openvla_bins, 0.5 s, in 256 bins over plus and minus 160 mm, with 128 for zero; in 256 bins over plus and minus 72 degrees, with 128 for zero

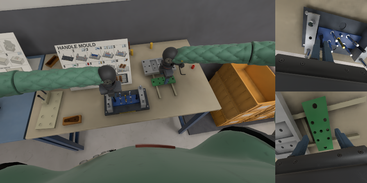R 177 -93 914, 0 49 87, 19 85 -48, 74. L -141 28 794, 0 49 87, 99 -13 8, 8. Base. Head -9 60. Camera 1655, 0 -50 -87

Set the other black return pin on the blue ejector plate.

129 130 131 128 128 128 171 127 130 132 128 128 128 1 128 128 128 128 128
